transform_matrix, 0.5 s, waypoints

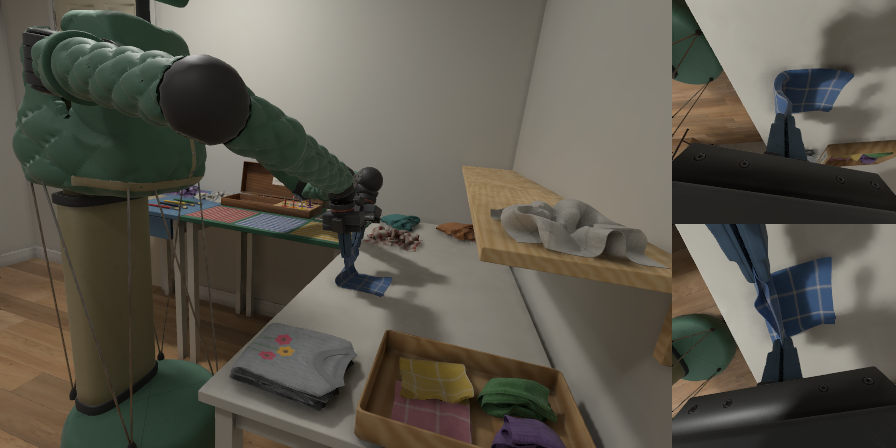R 676 80 879, 14 10 -99, 99 -10 13, 2. L 679 175 883, 0 -47 -88, 95 -27 15, 2. Base. Camera 931 -850 1213, -29 92 -25, 94 32 8
right matrix: 0.084 0.987 0.137 0.676 0.990 -0.099 0.104 0.080 0.116 0.127 -0.985 0.879; gripper: 0.002
left matrix: 0.306 0.952 0.004 0.679 0.841 -0.269 -0.469 0.175 -0.446 0.147 -0.883 0.883; gripper: 0.002
base: 0.000 0.000 0.000

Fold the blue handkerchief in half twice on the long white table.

right matrix: 0.100 0.992 0.079 0.688 0.988 -0.108 0.109 0.079 0.117 0.067 -0.991 0.877; gripper: 0.000
left matrix: 0.262 0.964 -0.046 0.691 0.849 -0.253 -0.465 0.174 -0.460 0.083 -0.884 0.881; gripper: 0.000
base: 0.000 0.000 -0.001
